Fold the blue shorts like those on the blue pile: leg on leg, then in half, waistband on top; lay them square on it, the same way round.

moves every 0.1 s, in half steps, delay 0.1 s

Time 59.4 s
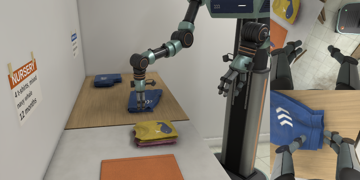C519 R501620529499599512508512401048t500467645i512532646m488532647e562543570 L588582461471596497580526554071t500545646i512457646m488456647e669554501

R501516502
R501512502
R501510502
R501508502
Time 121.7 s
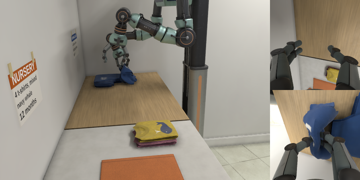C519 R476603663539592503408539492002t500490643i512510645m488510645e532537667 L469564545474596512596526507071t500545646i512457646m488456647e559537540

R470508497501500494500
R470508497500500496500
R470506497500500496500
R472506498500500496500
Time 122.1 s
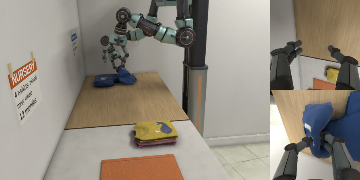C519 R470605662544590503410544492002t500490643i512510645m488510645e522536666 L469564545474596512596526507071t500545646i512457646m488456647e559537540

R472504498
R472504498
R475502497500500500500
R477502498
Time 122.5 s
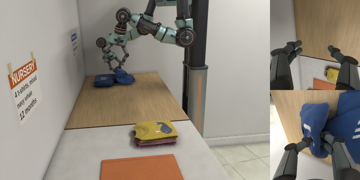C519 R463607662546589503411546492002t500490643i512510645m488510645e513533665 L469564545474596512596526507071t500545646i512457646m488456647e559537540

R477500498
R478500499
R480500500
R480500500
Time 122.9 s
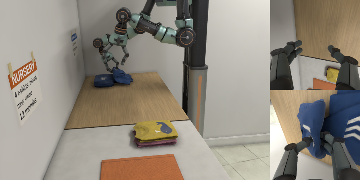C519 R458607661546589503412546492002t500490643i512510645m488510645e507530664 L469564545474596512596526507071t500545646i512457646m488456647e559537540

R483500499
R485500500501500503500
R487498499
R492498498
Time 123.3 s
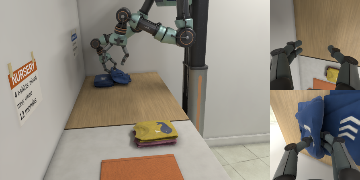C519 R454608661545589504411546492002t500490643i512510645m488510645e502528664 L469564545474596512596526507071t500545646i512457646m488456647e559537540

R494498499
R496498500
R497498501
hold
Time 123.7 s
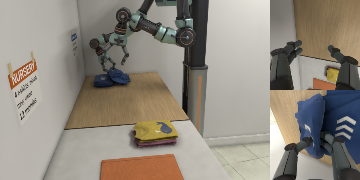C519 R452608661545589504411545492002t500490643i512510645m488510645e500527664 L469564545474596512596526507071t500545646i512457646m488456647e559537540

R500498500
hold
hold
hold
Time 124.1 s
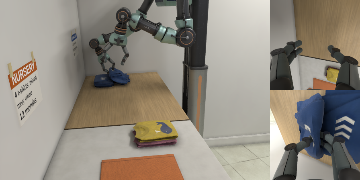C519 R452608661545589504411545492002t500490643i512510645m488510645e499526664 L469564545474596512596526507071t500545646i512457646m488456647e559537540

R500498500
R496498500499500502500
R494498499
R491498500501500503500
R487498499501500503500
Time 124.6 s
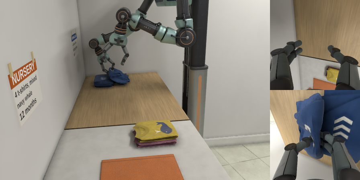C519 R451608661544590503411545492002t500490643i512510645m488510645e499526664 L469564545474596512596526507071t500545646i512457646m488456647e559537540

R486498498500500504500
R486498498
R483498499500500504500
R481498498499500506500
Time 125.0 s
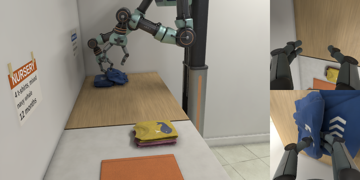C519 R448608660543590504410543492002t500490643i512510645m488510645e496524663 L469564545474596512596526507071t500545646i512457646m488456647e559537540

R481500498499500506500
R481500498499500506500
R479498497499500506500
R479500497499500506500
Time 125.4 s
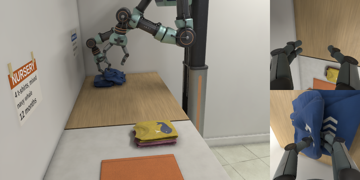C519 R443609660539592503408539492002t500490643i512510645m488510645e493522663 L469564545474596512596526507071t500545646i512457646m488456647e559537540

R477500498498500508500
R478500499500500509500
R480500500500502509500
R481500498500502509500
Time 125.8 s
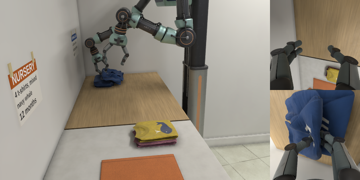C519 R437609659533594503406534492002t500490643i512510645m488510645e490520663 L469564545474596512596526507071t500545646i512457646m488456647e559537540

R483500499498500510500
R484500497498500510500
R485502500500500509500
R486500498500500509500
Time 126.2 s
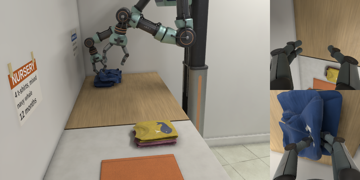C519 R433610659527596502404527492002t500491643i512510645m488510645e489519663 L469564545474596512596526507071t500545646i512457646m488456647e559537540

R486500498498500508500
R489500499499500506500
R491500500499500506500
R494500499500500504500
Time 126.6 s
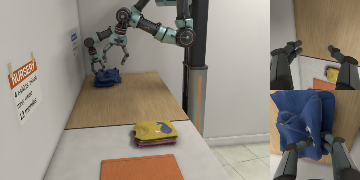C519 R430611658523597502403523492002t500491643i512510645m488510645e488518662 L469564545474596512596526507071t500545646i512457646m488456647e559537540

R496498498
R498496499501500503500
R500498500
hold
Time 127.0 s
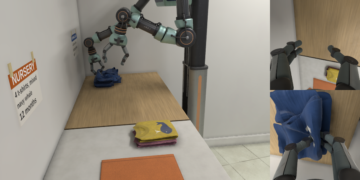C519 R429611658521598502403521492002t500491643i512510645m488510645e488518662 L469564545474596512596526507071t500545646i512457646m488456647e559537540

hold
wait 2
R502498501499500502500t500520489i500483492m500482492
R500498500498500504500t500510495i500492496m500491496
R498498499t500496501i500503500m500503500
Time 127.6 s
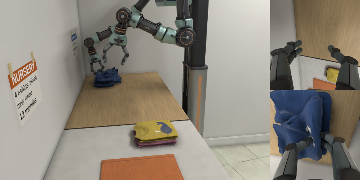C519 R429611658520598502402520491002t500491643i512510645m488510646e488518662 L469564545474596512596526507071t500545646i512457646m488456647e559537540

R497498501500500504500t500491502i500507501m500507501
R497496501t500487503i500510501m500511501
R498498499500500504500m500508501
R498498499t500489501i500507500m500507500
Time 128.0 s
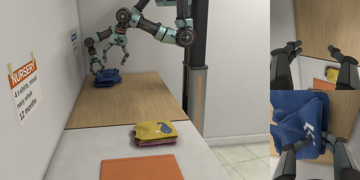C519 R427611658517598502402517491020t500480646i512518646m488518647e489519662 L469564545474596512596526507071t500545646i512457646m488456647e559537540

R500498500499500502500t500496500m500503500
R498496499500500504500t500497499i500504500m500504500
R498498499500500504500t500498499i500504500m500504500
R500498500498500504500t500497500i500505500m500505500
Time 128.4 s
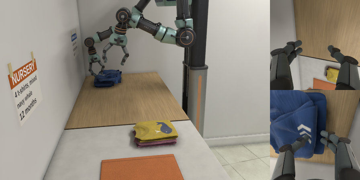C519 R427611658515599502402515491032t500474646i512524646m488523647e490520662 L469564545474596512596526507071t500545646i512457646m488456647e559537540

R497496501498500504500t500497500m500504500
R497498501500500504500t500496500i500504500m500505500
R498498499i500504500
R500498500501500503500t500496500i500505500m500505500
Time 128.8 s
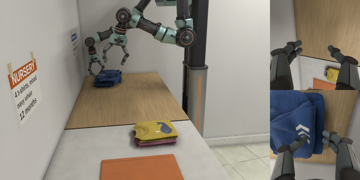C519 R425611658512599501401512491042t500470645i512528647m488529647e491521663 L469564545474596512596526507071t500545646i512457646m488456647e559537540

R498496499500500504500t500497500
Rt500495500i500505500m500505500
R498496499498500504500
R497496501t500495500i500505500m500505500
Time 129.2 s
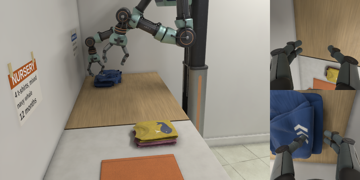C519 R425611658510599501401510491051t500465645i512533647m488534647e492522662 L469564545474596512596526507071t500545646i512457646m488456647e559537540

R497496501500500504500
R497496501t500495500i500505500m500505500
R498498499500500504500
R500498500
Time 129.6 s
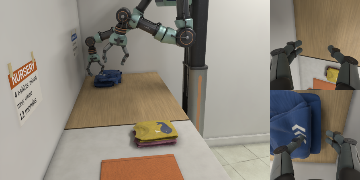C519 R424610658507600501401508491060t500460645i512538647m488538647e493522663 L469564545474596512596526507071t500545646i512457646m488456647e559537540

hold
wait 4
R502496501t500498500i500502500m500502500
R502494501t500497500i500503500m500503500
R504492500
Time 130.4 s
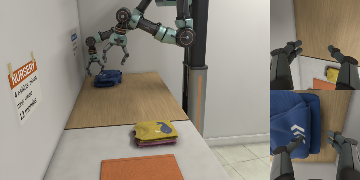C519 R423610658506600501401507491064t500459645i512540646m488540647e494523663 L469564545474596512596526507071t500545646i512457646m488456647e559537540

R506488501
R506484501
R506482501499502502500
R508482502
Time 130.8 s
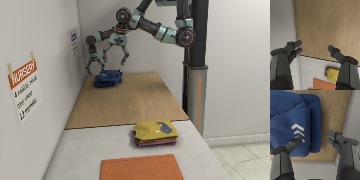C519 R424609658506600501401506491069t500456645i512542646m488542647e496524663 L469564545474596512596526507071t500545646i512457646m488456647e559537540

R510480502
R512480503501500503500
R514482502
R521484503499502502500
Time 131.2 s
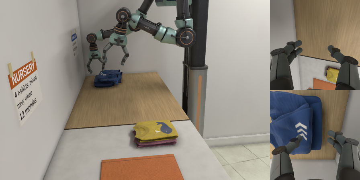C519 R425604658505600501400505492069t500456645i512542646m488542647e500527663 L469564545474596512596526507071t500545646i512457646m488456647e559537540

R522486504499502502500
R528490506499502502500
R531492505501502503500
R533494504501502503500
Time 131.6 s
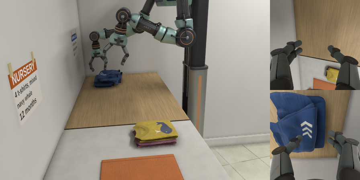C519 R429602659503600500400503493069t500456645i512542646m488542647e506530665 L469564545474596512596526507071t500545646i512457646m488456647e559537540

R535496505499504502500
R537500506499504502500
R535502505499502502500
R533504504499502502500
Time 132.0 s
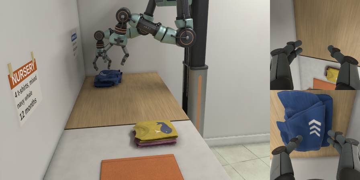C519 R437601660502600500400502496069t500456645i512542646m488542647e515534666 L469564545474596512596526507071t500545646i512457646m488456647e559537540

R531506505
R529508504501502503500
R522510504
R519514502
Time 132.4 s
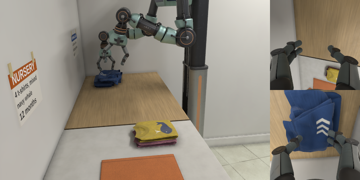C519 R443603661500600500400500497069t500456645i512542646m488542647e522536667 L469564545474596512596526507071t500545646i512457646m488456647e559537540

R514516502
R508516502
R506518501
R504518500
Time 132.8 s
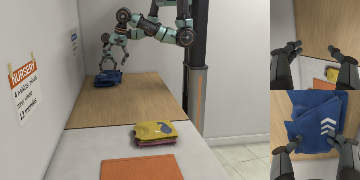C519 R446606661500600500400500497069t500456645i512542646m488542647e525536667 L469564545474596512596526507071t500545646i512457646m488456647e559537540

R504514500
R503512499
R502510501
R502506501
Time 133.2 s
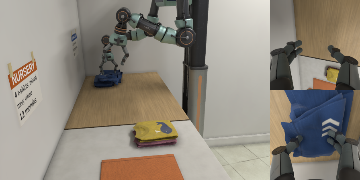C519 R447610661500600500400500497069t500456645i512542646m488542647e525536667 L469564545474596512596526507071t500545646i512457646m488456647e559537540

R502502501
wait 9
R502500501
hold
R500502500
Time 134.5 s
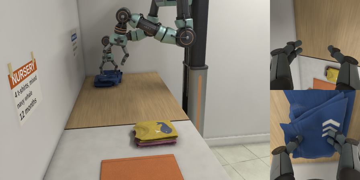C519 R447611661500600500400500497069t500456645i512542646m488543647e525536667 L469564545474596512596526507071t500545646i512457646m488456647e559537540

hold
hold
R502500501
R500500500
R498500499
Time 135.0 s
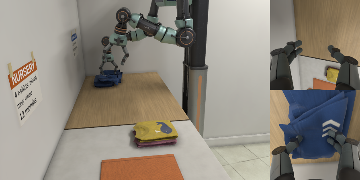C519 R446612661500600500400500497069t500456645i512542646m488543647e524536667 L469564545474596512596526507071t500545646i512457646m488456647e559537540

R496498500500498500500
R496498500
R496500500500496500500
R496500500
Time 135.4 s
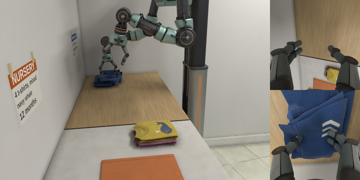C519 R445612661500600500400500496070t500456645i512542646m488543647e523536667 L469564545474596512596526507071t500545646i512457646m488456647e559537540

R494498499
R494498499499498502500t500500501
R496498500499496502500
R497500501
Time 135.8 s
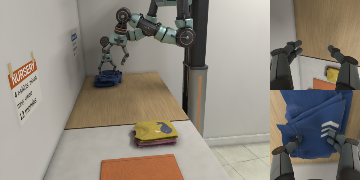C519 R444612661500600500400500494070t500455646i512542646m488543647e522535667 L469564545474596512596526507071t500545646i512457646m488456647e559537540

Rt500501500
R500498500t500502500
hold
Rt500502499
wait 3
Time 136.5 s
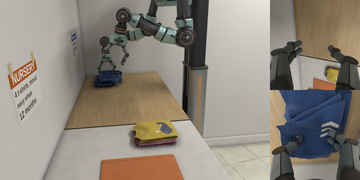C519 R443612661499600500400499493069t500456645i512542646m488543647e521535667 L469564545474596512596526507071t500545646i512457646m488456647e559537540

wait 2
R502500501
hold
R502502501
R500504500
R500504500
R502504501t500500501
R503504499
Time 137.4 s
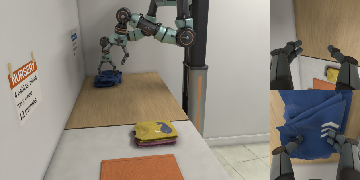C519 R443612661500600500400500493069t500456645i512542646m488543647e521535667 L469564545474596512596526507071t500545646i512457646m488456647e559537540

Ri500501500
Rm500501500
hold
Rt500500499
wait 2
R502502501
Rt500501500
